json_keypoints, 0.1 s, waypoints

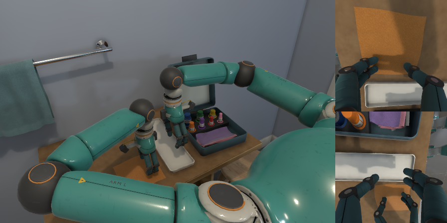R 467 83 87, -1 0 -100, -100 8 1, 53, tips 0 -36 146, 12 35 147, -12 35 147. L 471 205 33, 12 -1 -99, 99 -9 12, 55, tips 0 36 146, 12 -36 147, -12 -37 147. Camera -40 427 593, 71 -45 -54, -56 -83 -5
{"right": {"points": [468.0, 83.9, 207.1, 503.4, 80.5, 86.8, 430.4, 86.4, 87.4], "thumb": [0.0, -35.7, 145.8], "index": [11.5, 34.5, 146.9], "middle": [-11.5, 34.9, 146.8]}, "left": {"points": [456.8, 206.5, 152.4, 508.3, 201.7, 37.7, 433.9, 208.4, 28.7], "thumb": [0.0, 36.2, 145.6], "index": [11.5, -35.8, 146.7], "middle": [-11.5, -36.7, 147.0]}}

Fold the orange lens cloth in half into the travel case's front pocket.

{"right": {"points": [471.1, 109.4, 199.0, 506.7, 105.8, 78.8, 434.2, 113.0, 79.2], "thumb": [0.0, -35.8, 145.7], "index": [11.5, 34.6, 146.9], "middle": [-11.5, 35.0, 146.7]}, "left": {"points": [464.1, 226.4, 154.4, 511.5, 222.4, 38.0, 436.8, 228.3, 31.7], "thumb": [0.0, 36.4, 145.7], "index": [11.5, -36.0, 147.1], "middle": [-11.5, -35.7, 147.0]}}
